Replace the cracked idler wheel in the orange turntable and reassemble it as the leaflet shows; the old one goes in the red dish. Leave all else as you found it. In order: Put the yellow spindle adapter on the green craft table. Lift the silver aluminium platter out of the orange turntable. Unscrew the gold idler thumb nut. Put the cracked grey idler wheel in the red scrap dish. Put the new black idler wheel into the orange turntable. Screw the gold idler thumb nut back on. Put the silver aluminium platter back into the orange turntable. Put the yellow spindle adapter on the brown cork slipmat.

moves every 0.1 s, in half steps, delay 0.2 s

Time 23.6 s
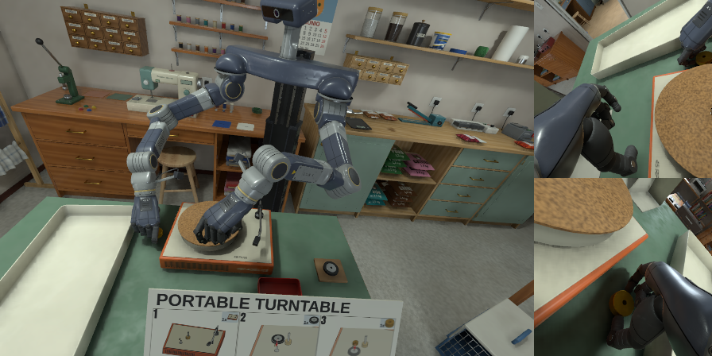C534 R432658384500600500534500406028t517517607i516576608m506544564r490542557l478542552e409600484 L487620355500600500584500554038t515490614i515417615m506456575r491460566l478461560e573597402

Rm500500506l501497504
R503496500m500501504r500500504l501498503 L503500503501500502500
R503490500r500500502l501499503 L504502502505500503500
R503480503m500500502r500500502 L507504502511500506500
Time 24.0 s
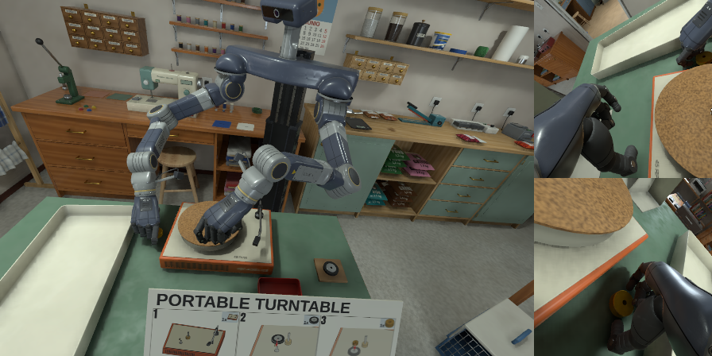C534 R432658384500600500534500406032t516514608i516579609m506543573r490540564l479538557e409600484 L487620355500600500584500554038t515490614i515417615m506456575r490460566l478461560e573597402

R504466505 L511510504519500513500
R508450506497500497500t499496506i499504506l500500501e488480505 L514514504526500517500
R517434514493500495500e485482516 L515518502528500520500
R527426524488500492500e485492534 L515518502530500519500
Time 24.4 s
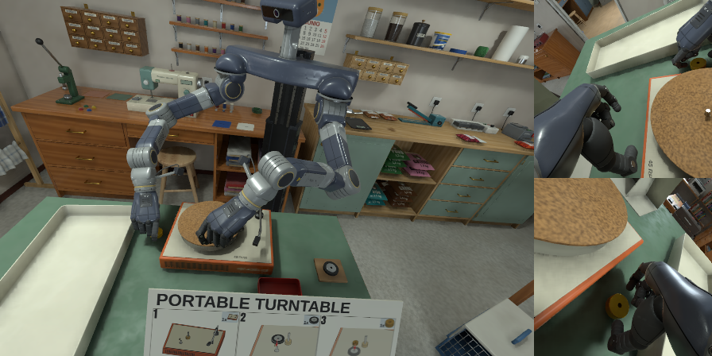C534 R433651384501600499534499406033t515513609i515580610m506543574r490540566l479539559e407598485 L488622356491599514584500554038t515490614i515417615m506456575r491460566l478461560e574600404

R539424532481502487500e490504549 L515518505530500519500
R548430540477502483500e496518559 L515518505531500521500
R556444546473502481500e507536568 L515520505531500521500
R559458549472502480500e519548574 L514522504530500519500
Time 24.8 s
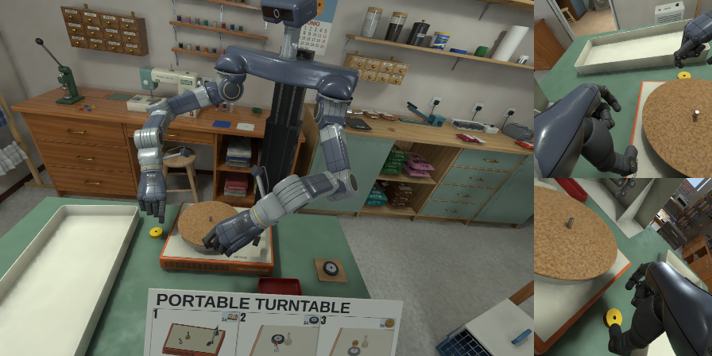C534 R441636390509599486532483407038t515510614i515583615m506543574r490540566l478538559e405598496 L490626357477590536584500554038t515490614i515417615m506456575r490460566l478461560e575604406

R559470549472502480500 L512524505526500517500
R558480548473502481500 L511524504520500514500
R552488542476502484500 L508520503514500509500
R542494533481502487500 L505514503508500503500
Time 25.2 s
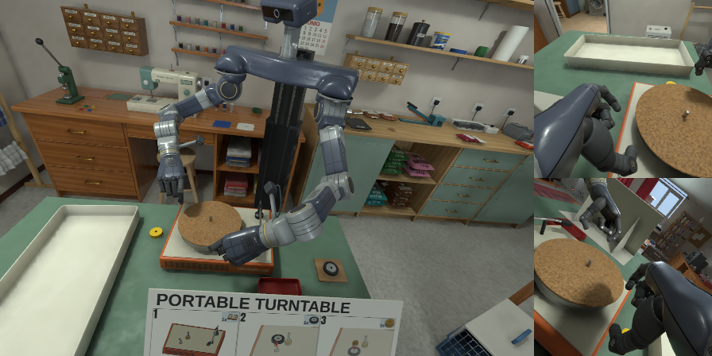C534 R453628400522591465526460412038t515510614i515583615m506543574r490540566l478538559e411610513 L493631358466578552584501554038t515490614i515417615m506456575r490460566l478461560e574607408

R526500520489500491500 L501506502
R514504509495500494500
R505504503
R503502503
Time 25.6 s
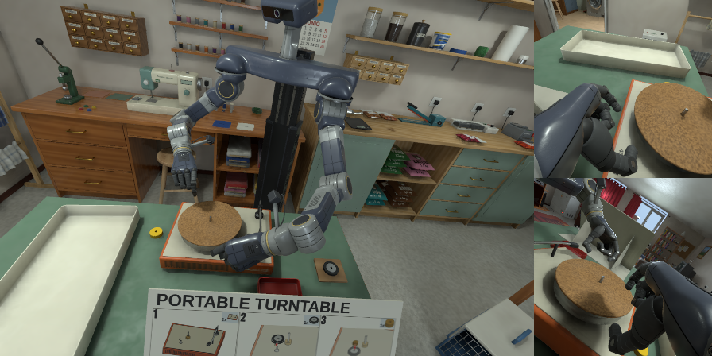C534 R460628404528585455522449417038t515510614i515583615m506543574r490540566l478538559e419617521 L493633358465575555584500554038t515490614i515417615m506456575r491460566l478461560e573608408

hold
L503498503
R501500502t500497505i500503505 L503500503t500503504i500497504
R503506497 L498506504
R505512493498498501500 L495512507
R508520488 L491522514
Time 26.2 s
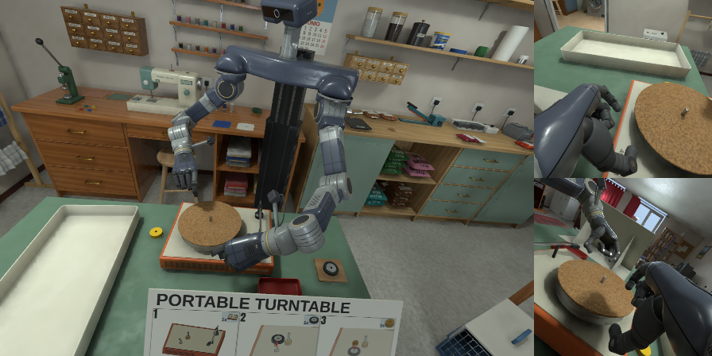C534 R460628404528585455522449417041t515509616i515585618m506543574r490540566l478538559e419617521 L493633358465576555584500554041t515491616i515415617m506456575r491460566l478461560e573608408

R512526484 L487528519i500500501
R516532478 L486530523
R516528478 L487528525
R514520483 L488520523
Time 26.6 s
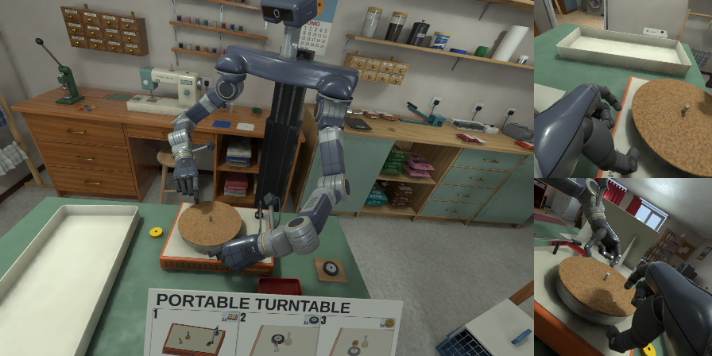C534 R462633401529585455523449417042t515507619i515586620m506543574r490540566l478538559e421620518 L490638361465576555584500554043t515493619i515414620m506456575r491460566l478461560e573611411

R511510485 L490510519498500501500
R511502488 L492504515
R509500489 L495500512
R508498491 L495498512
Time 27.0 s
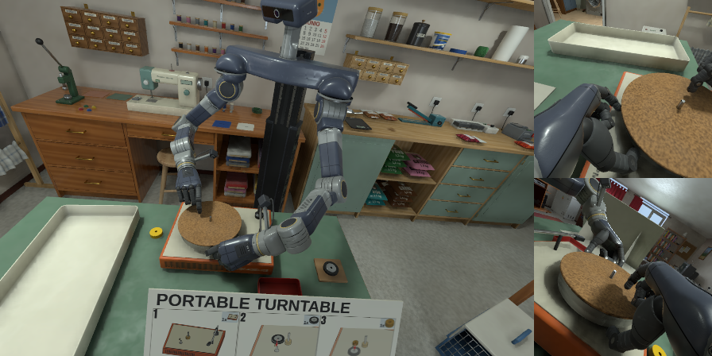C534 R465637396528585455523449417043t515507619i515586620m506543574r490540566l478538559e422622514 L488642365464576555584500554043t515493618i515414620m506456575r490460566l478461560e572614413

R509498492 L492500515
R509500492t501503500 L492502515t503500501
Rt502505499 L492502515t505500501i502501500
Rt503506499
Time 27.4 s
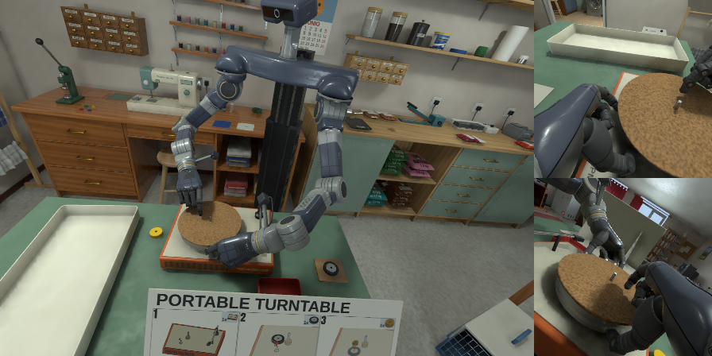C534 R465637395528585456523449417047t513503619i515586620m506543574r490540566l478538559e422622512 L487642366464576554584501555043t511493618i513413620m506456575r491460566l478461560e573615414

Rt503507499 Lt507500500i503502500
Rt503508499 Lt508500500i503503500
Rt503509499 Lt509499500
R509498495 Lt510499500i504503501
R509494495t503510499 L491498514i504504501
R509488495 L491492514503502500500t510499499e502496496
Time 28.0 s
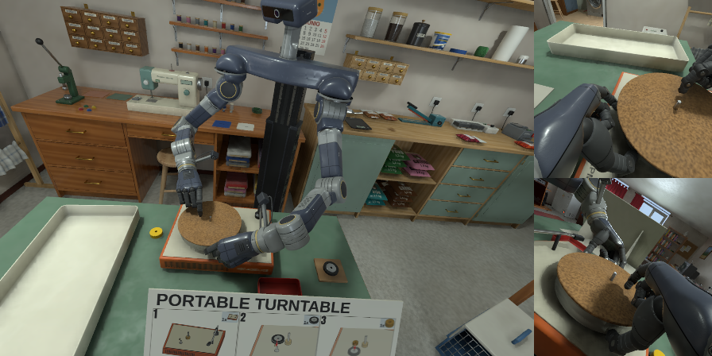C534 R465637395527586456524450417046t514504619i515586620m506543574r490540566l478538559e422622511 L487642366464576554584500555044t512494619i514412619m506456575r490460566l478461560e573615414

R510476496t504511498 L492478515t511498499
R510460496e494494487 L492464515
R510450496t503512497e490490482 L490454516t512498499i504505501
R510448496t503513497e490490479 L490450516
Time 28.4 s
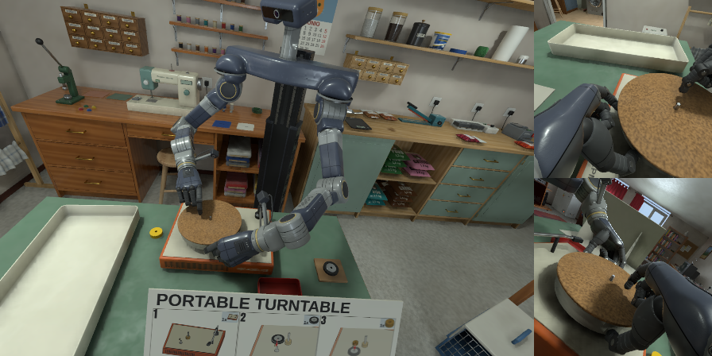C534 R465633395527586457524450417046t514504620i515586620m506543574r490540566l478538559e421621510 L488638366465576554584500555045t512494619i514412619m506456575r490460566l478461560e574614412

R510450496 L490450516t513497499
R509454495t503513497 L490456516i504506501
R512464495 L489466518i504507501
R513476497t504512496 L490476519t512498499
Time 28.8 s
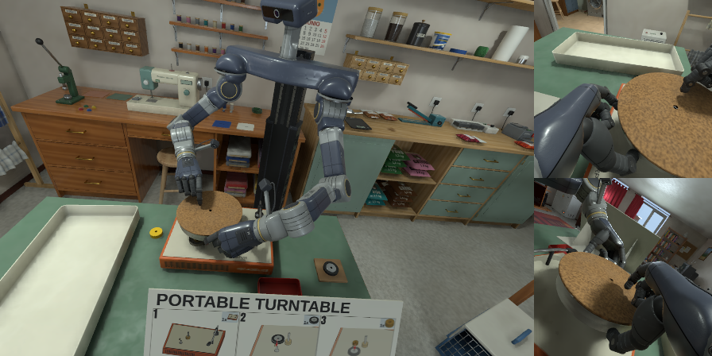C534 R465624395527586457524450417044t513506619i515586620m506543574r490540566l478538559e418618508 L488629366465576554584500555044t513493619i515411620m506456575r490460566l478461560e574611410

Li504508500
R512492495t505512496 Lt513498499
Rt505511497 Li504509500
Rt506510497 Lt513497499i504509500
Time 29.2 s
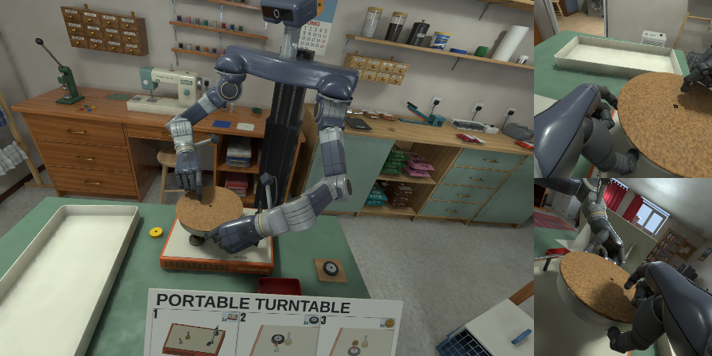C534 R465621395527586457524450417042t513508618i515586620m506543574r490540566l478538559e417617507 L488626365465576554583500555045t514493619i515411620m506456575r490460566l478461560e575610410

hold
R516494497 L490496522t512497499i504510500
R526490499497498497500 L503492524501500502500
R541486501497496497500t505510498 L521488530501498502500t511496499i504510500
R561484506496494495500 L544484536503494503500
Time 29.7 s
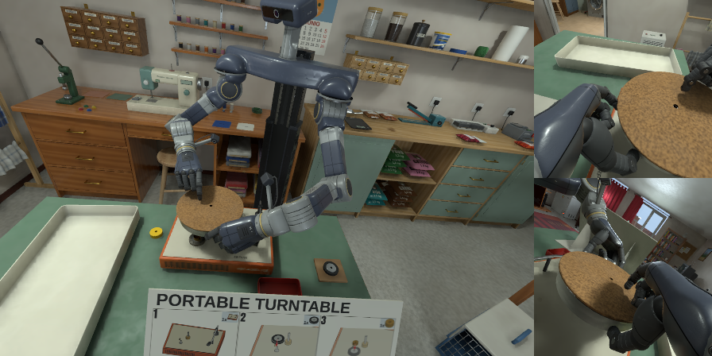C534 R466621395527586457524451417042t514508618i515586620m506543574r490540566l478538559e417617506 L489626366464576554583500555045t514494619i515412620m506456575r491460566l478461560e576610410

R579484508495490497500 L564484540503492503500i504511500
R591486510496488498500t505510498 L578486544501490502500t510496499e554534543
R594490511497488497500 L582492545501490502500t510495499e553534549
R594496511496488495500t505510498 L583496544503490503500i504511500
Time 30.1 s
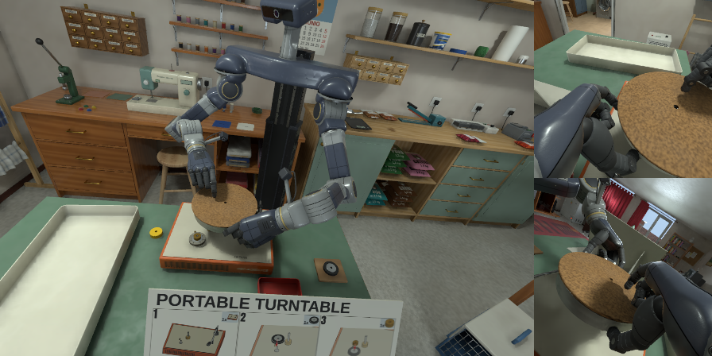C534 R479618397530586458530450419042t514507619i515586620m506543574r490540566l478538559e419619501 L504623370460577550579501562045t513494619i515412620m506456575r491460566l478461560e586617418

R596496512496486495500 L583498544504490502500i504512500
R596496512497486497500e527514458 L582498545503490500500
R594498513496488498500t504510498e528512457 L582498545501492502500t511495498
R596498512496488495500 L582498545501492502500i504513499
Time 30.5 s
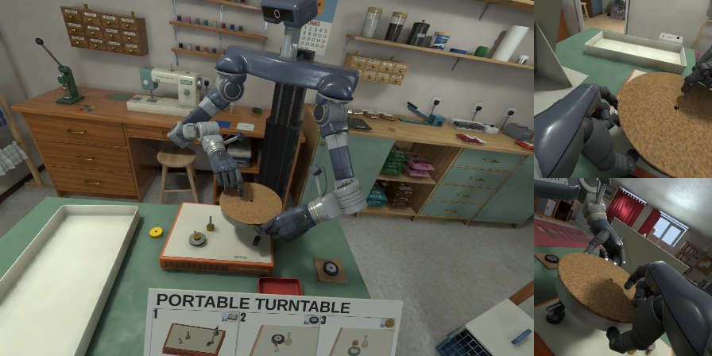C534 R497618400534586462538450422043t514507619i515586620m506543574r490540566l478538559e424622493 L525623375455576546572501569044t512493619i515412620m506456575r491460566l478461560e595624430

R596498512496488495500 L582500545501490502500
R594498513496486495500 L581500544501490502500i504514499
R594502513496486495500t503512498 L579504542501492502500
R590512512496488495500 L575514541501492502500t512494498i504514499
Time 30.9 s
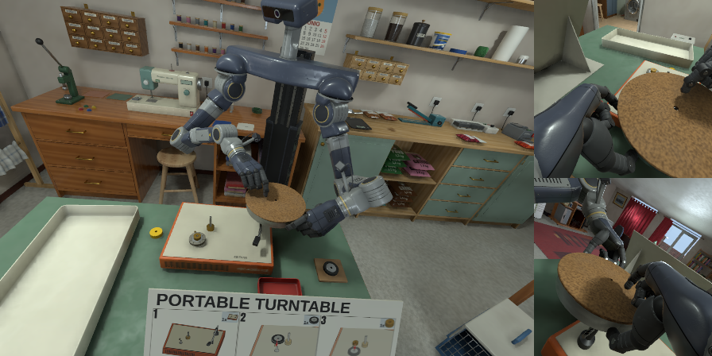C534 R516618404538586465546450427044t514506619i515586620m506543574r490540566l478538559e430624484 L545623381450577541565502576044t511493619i515412620m506456575r491460566l478461560e599629442

R584526511497490497500 L570528540503492503500i504515499
R577544509497490497500 L560546538501494502500e491520553
R570560510496492495500 L552562535501494502500t511494499
R565570510496492495500t504513497e533522514 L545572533503496500500i504516499
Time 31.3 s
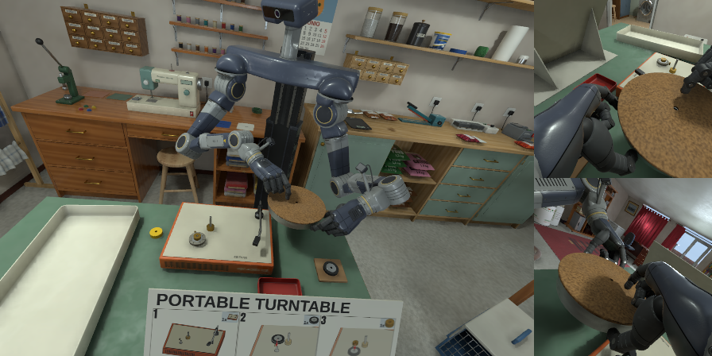C534 R532624406540586468552450431044t513506620i515586620m506543574r490540566l478538559e438627479 L563629387447577536558502581044t511493619i515412620m506456575r491460566l478461560e599632453

R559572507496492495500 L539576530503496500500
R552570505496494495500t504514497 L531574526501498502500i504516499
R543564507498496494500 L520568525501500502500
R531552505498496494500 L504558520501502502500i504517499
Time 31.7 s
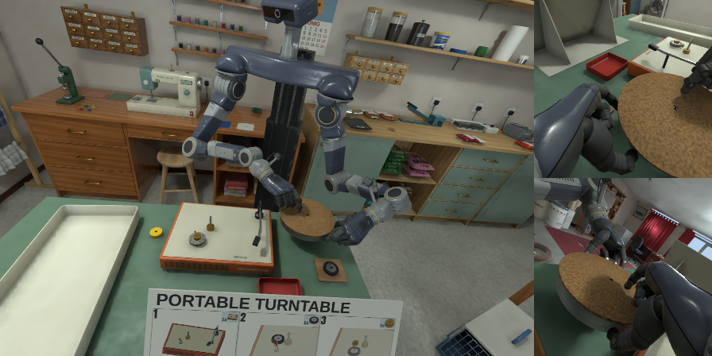C534 R543640408542586470556450434043t513507620i515586620m506543574r490540566l478538559e443630482 L575645390445577533553502585044t512493620i515412620m506456575r490460566l478461560e595636461

R520540501t503513496 L493546517501502502500
R513528499 L485534513
R511516501 L482524513i505518499
R510506502 L482516513t511494498
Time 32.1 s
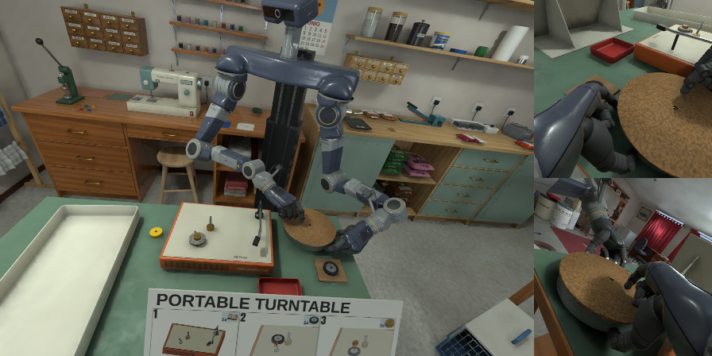C534 R546651409543586471557450435042t512508619i515586620m506543574r490540566l478538559e445632484 L579655391445577532552502585043t512493620i514412620m506456575r490460566l478461560e592637463

R510506499t505511497
R511504498 Lt509495498
Rt505509498 L476512513t508496498
Rt505508498
Rt506507498 Lt506496499
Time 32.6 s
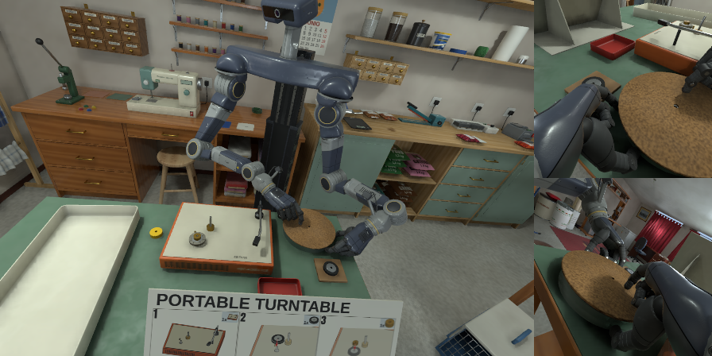C534 R546651409543586471557450435039t512511618i515586620m506543574r490540566l478538559e445632485 L579656391445577533552501585041t516492619i515415620m506456575r490460566l478461560e593637463

Rt506507499 Li504514499
Rt507504504i500506506 Lt506499504i504510507
R510502502t507500508 L479510513t505502507i504508508
R505504503t508503507 L481512511t506500506i505506507
R500512506t508507505 L484516512t504499504i504502504
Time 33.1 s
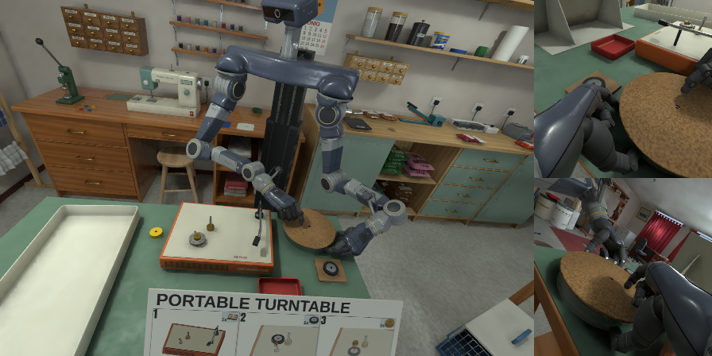C534 R546650409543585470557449436047t511506620i514592625m506543574r490540566l478538559e445632484 L580655391445577531552502586041t516493622i515418625m506456575r491460566l478461560e593636463

R497518508t510507503 L487518509t506500501i504500501
R495516507t511505502 L489516509t506500500i503497500
R494510508t511501501 L494512505t500499500i500491499m500500499
R491502511t509498500 L500504500t497492500i498499500m500500497r500500497l501499498
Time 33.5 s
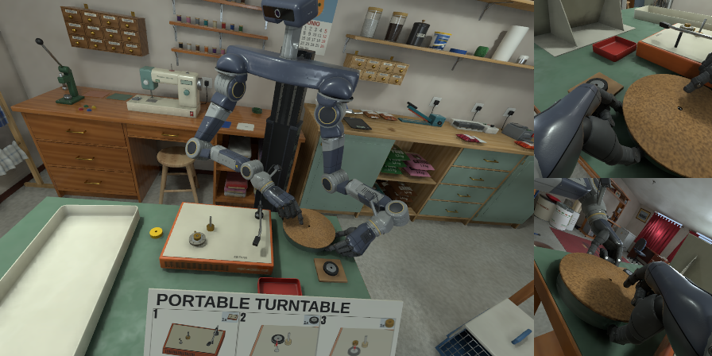C534 R544650410543585470557448436040t514513625i515592626m506543574r490540566l478538559e444632486 L580655390444577532552502585039t520492625i518419628m506456575r490460566l478461560e594636462

R486490515t507494500 L507490496t495484499i497508499
R479472516499502498500t503492500 L516472488m500500497l501500497
R471452515500506500500t496494498i501497498 L515454484499502498500t499477494i500521497m500500497r500500497l500500497
R467438508504512499500t494502492i501490488 L497444479493508495500t503467481i503536487m500500497e534482475
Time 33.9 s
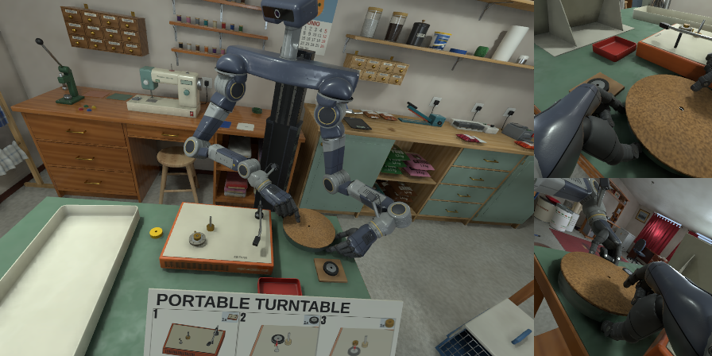C534 R541648412544585470556448435044t523509625i515592626m506543574r490540566l478538559e441632489 L582653389444576534553502584024t517479624i516424627m506456572r491460564l479461558e597635460

R463430498507518499500t494508482i501489485e505504503 L472440474488512492500t499518495i499485495m500500503r499500503l500500503e529482472
R460428487508526501500i501490485e519506494 L445446468484516488500t498527498i499475494
R458430479510532499500t498508489i501491492 L426454464480522483500t497531501i498470496
R458436476513534499500t500508497i501493498 L418462460479524482500t500501490i501502486m500500502r500500501
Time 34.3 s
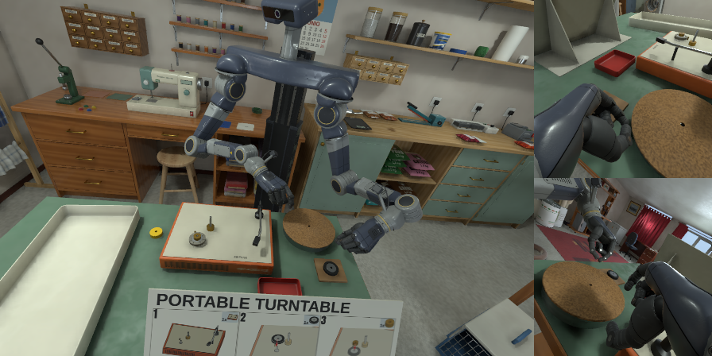C534 R533633411540586468546451426031t517515610i516579611m506543574r490540566l478538559e442633491 L578641382452582532561505579023t516479618i515425622m506457573r490460565l479461559e602631454

R458446476511534501500t500508499i501493497m500500498r500500499l501501499 L416464462479524482500t498498492i500502492
R458454476511534501500t500503499i500496499m500501500r500500501l500501501 L415464463478524484500t500503500i500497500
R458466476511536501500t500501499i500497499 L415464463478522484500t499507504
R458478476511536501500m500500501r500500501l500500501 L416466462477522483500t499505504
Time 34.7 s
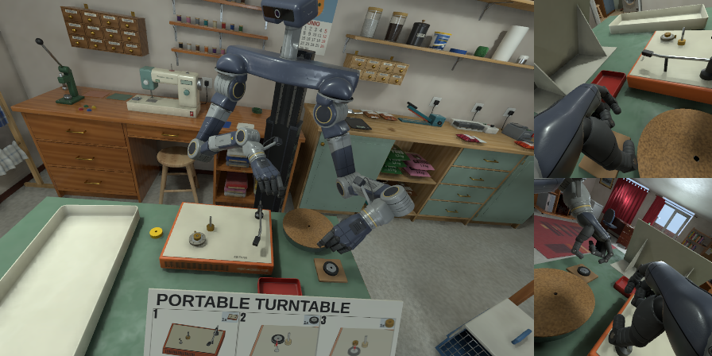C534 R523622405532589467525459413019t516523607i517571607m506543573r490540565l479539559e446632482 L560634373470592526575507565031t515485611i515420612m506457574r490460566l479461560e604626442

R458488476511534501500t500501500 L417466463477524483500t500502501
R456494474511534501500t501504499i501494498m500500499r500500499l501500499e501484465 L417466463477524483500
R456498474511534501500t501500500i500500501m500499500l501500500e502482466 L417466463477524483500
R456502474511536501500t501500500i500501500m500500501e505484469 L420466466478522484500
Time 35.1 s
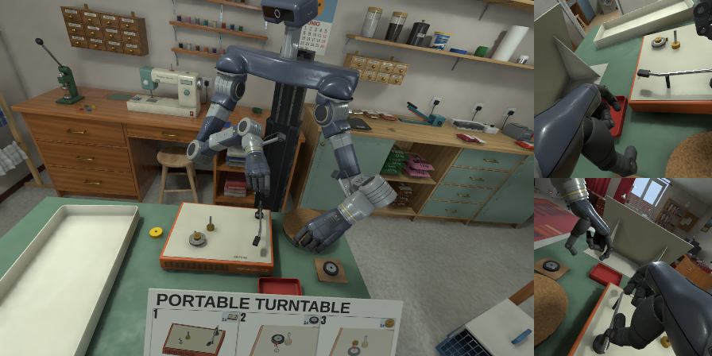C534 R514619400523592468501467406017t517524606i517569607m506544574r490540566l479539560e448628473 L543627364486598514587505550039t515490615i515416616m506457574r490460566l479461560e601618427

R458504476511536501500t500499501m500500501e506486471 L428470470480520486500
R458504476511534501500i500501500e506486471 L448478479485514489500
R458506476513534499500e508484472 L468486488492508494500
R456506474513534499500e508484472 L488492495496504498500
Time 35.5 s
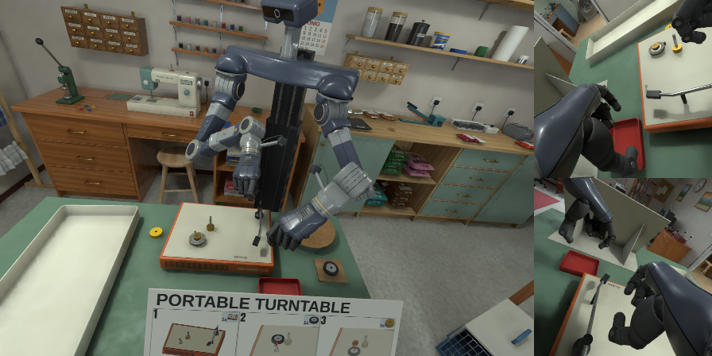C534 R504620394515595471476475406018t517524607i517569607m506543575r490540566l479539560e449625467 L528621356499600502593501536039t515490615i515416616m506457574r490460566l479461560e595609414

R458508473511534501500e508482472
R456508474511536501500e508482472
R456506474511536501500
R456506474511534501500
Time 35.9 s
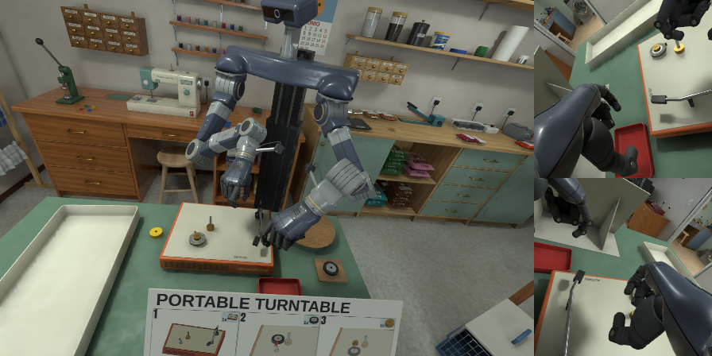C534 R495622388508597477452484414018t517524607i517569608m506544575r490540566l479539560e451621461 L527620355499600500594500534039t515490615i515416616m506457574r490460566l479461560e594607413

R456508474511534501500
R456508474511534501500
R456506474511534501500
R456506474511534501500
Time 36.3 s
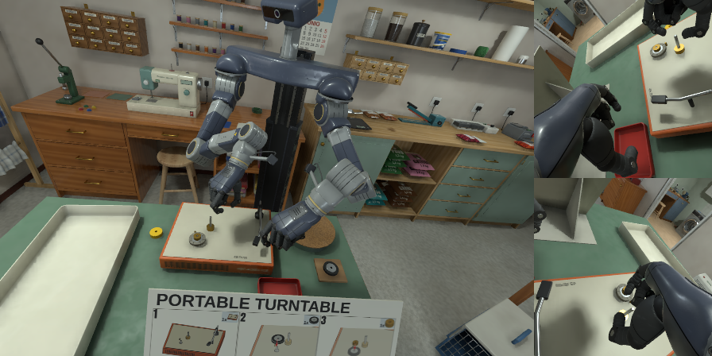C534 R485624382503599485431491428018t517524607i517569608m506544575r490540566l479539560e454617455 L527620355499600500594501534039t515490615i515416616m506457574r490460566l479461560e594608413

R455508473510536499500
R455510473510536499500
R458512476511534501500
R462522480510530499500
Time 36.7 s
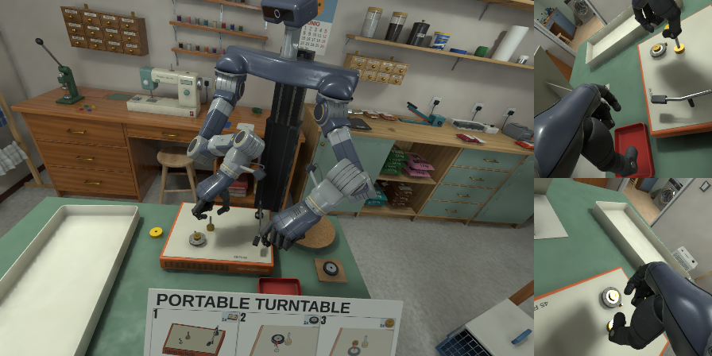C534 R475626376500600493414497448018t517524607i517569608m506544575r490540566l479539560e457611449 L527620355499600500594501534039t515490615i515416616m506457574r490460566l479461560e594608413

R467530484507524499500
R478528490506514500500 L498498504
R489520496501506502500
R496508501500502500500
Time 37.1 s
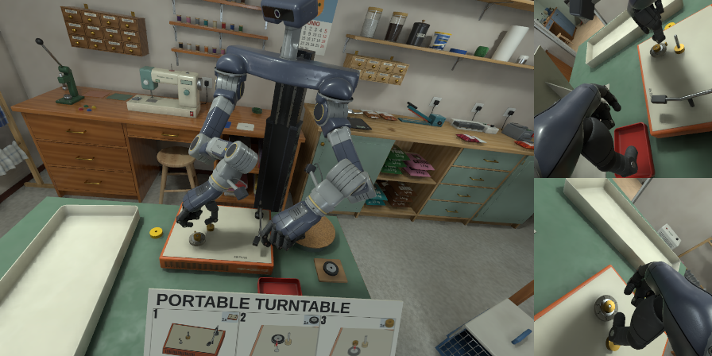C534 R469631372500600500407500464018t517524607i517569608m506544575r490540566l479539560e459608446 L527620355499600500594501534039t515490615i515416616m506457574r490460566l479461560e594608413

R500502503
hold
hold
hold
hold
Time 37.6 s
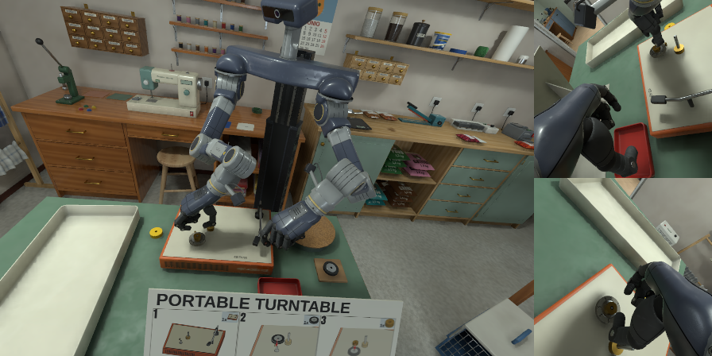C534 R468633372500600500406500465018t517524607i517569608m506544575r490540566l479539560e459608446 L527620355499600500594501534039t515490615i515416616m506457574r490460566l479461560e594608413

R497498503
R495498504
L497500503
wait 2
R500506503 L500498503
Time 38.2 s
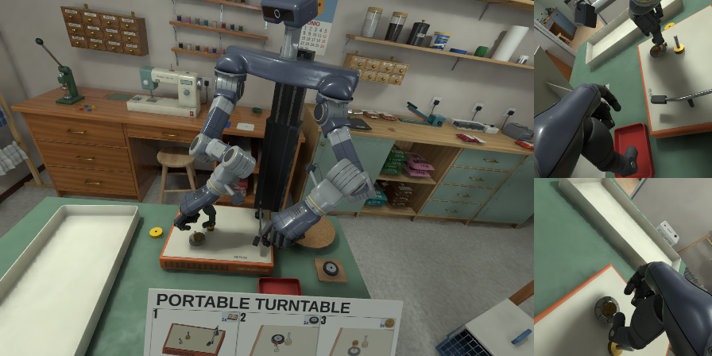C534 R468633372500600500406500465018t517524607i517569608m506544575r490540566l479539560e459608447 L527620355499600500594501534039t515490615i515416616m506457574r490460566l479461560e594608413

R500514503e496500501
R498526504
R497532505
R500532506
